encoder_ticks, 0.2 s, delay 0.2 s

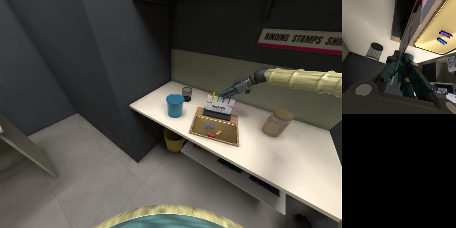R joints 119 49 48 80 -23 -53 -73, 893 -302 188, 20 68 -71, -96 28 0, 7. Torso joints 636. Camera 136 6 623, 77 6 -64, 8 -100 0
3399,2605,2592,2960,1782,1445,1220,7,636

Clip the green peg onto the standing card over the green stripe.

3392,2606,2592,2961,1783,1450,1214,26,636
